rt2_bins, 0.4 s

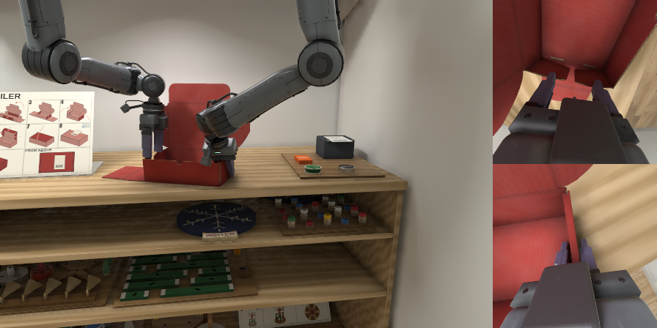R 377 -113 24, 49 -20 -85, -24 -97 8, 23. L 426 126 83, 3 7 -100, -98 22 -1, 72. Base. Camera -718 -128 324, 97 -4 -24, -4 -100 0

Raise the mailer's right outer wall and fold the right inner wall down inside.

0 126 128 139 127 129 127 228 129 131 153 129 127 140 163 128 128 128
